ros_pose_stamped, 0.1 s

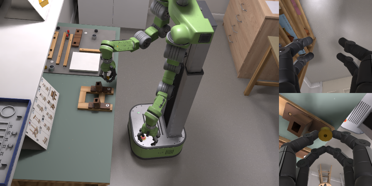R 435 69 112, -6 10 -99, -91 -42 1, 21, tips 19 -18 146, 18 19 146, -18 6 146, -18 -5 146. L 241 502 39, -1 0 -100, -88 47 1, 50, tips 18 33 146, 18 -33 147, -18 -33 147, -18 33 147. Base. Camera 586 1429 1579, -17 -63 -76, -98 15 10
right_pose: {position: {x: 0.4352, y: 0.0687, z: 0.1119}, orientation: {x: -0.841, y: 0.538, z: 0.052, w: 0.027}}
right_gripper: {position: 0.0209}
right_thumb: {thumb_x: 0.0187, thumb_y: -0.0182, thumb_z: 0.1459}
right_index: {index_x: 0.0184, index_y: 0.0187, index_z: 0.1458}
right_middle: {middle_x: -0.0184, middle_y: 0.0060, middle_z: 0.1458}
right_ring: {ring_x: -0.0184, ring_y: -0.0045, ring_z: 0.1459}
left_pose: {position: {x: 0.2409, y: 0.5021, z: 0.0392}, orientation: {x: 0.516, y: -0.857, z: -0.002, w: 0.003}}
left_gripper: {position: 0.0502}
left_thumb: {thumb_x: 0.0185, thumb_y: 0.0330, thumb_z: 0.1465}
left_index: {index_x: 0.0184, index_y: -0.0332, index_z: 0.1470}
left_middle: {middle_x: -0.0184, middle_y: -0.0333, middle_z: 0.1468}
left_ring: {ring_x: -0.0184, ring_y: 0.0332, ring_z: 0.1469}
base: {forward: 0.0000, left: 0.0000, turn_left: 0.000}

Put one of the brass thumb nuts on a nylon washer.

right_pose: {position: {x: 0.4394, y: 0.1301, z: 0.1094}, orientation: {x: -0.879, y: 0.474, z: 0.055, w: 0.026}}
right_gripper: {position: 0.0061}
right_thumb: {thumb_x: 0.0186, thumb_y: -0.0055, thumb_z: 0.1411}
right_index: {index_x: 0.0184, index_y: 0.0013, index_z: 0.1394}
right_middle: {middle_x: -0.0184, middle_y: -0.0123, middle_z: 0.1363}
right_ring: {ring_x: -0.0184, ring_y: 0.0130, ring_z: 0.1364}
left_pose: {position: {x: 0.2412, y: 0.5022, z: 0.0390}, orientation: {x: 0.516, y: -0.857, z: -0.002, w: 0.003}}
left_gripper: {position: 0.0503}
left_thumb: {thumb_x: 0.0185, thumb_y: 0.0338, thumb_z: 0.1465}
left_index: {index_x: 0.0184, index_y: -0.0338, index_z: 0.1470}
left_middle: {middle_x: -0.0184, middle_y: -0.0339, middle_z: 0.1468}
left_ring: {ring_x: -0.0184, ring_y: 0.0336, ring_z: 0.1469}
base: {forward: -0.0002, left: 0.0001, turn_left: 0.000}
